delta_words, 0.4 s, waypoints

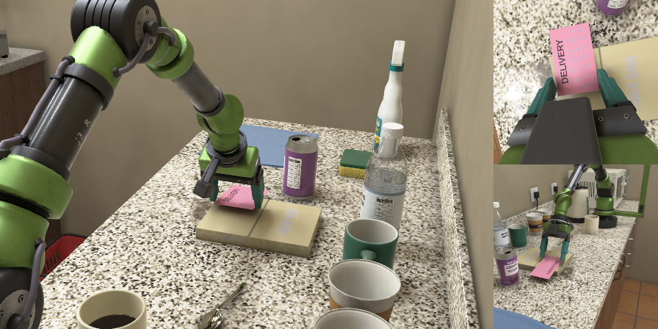R -4 471 961, 13 87 47, 96 0 -27, 76. Camera 521, 1 39 92, 100 -3 0

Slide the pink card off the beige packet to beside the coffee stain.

R left 51 down 4 away 60 tipnear 9 tipleft 3 close 1
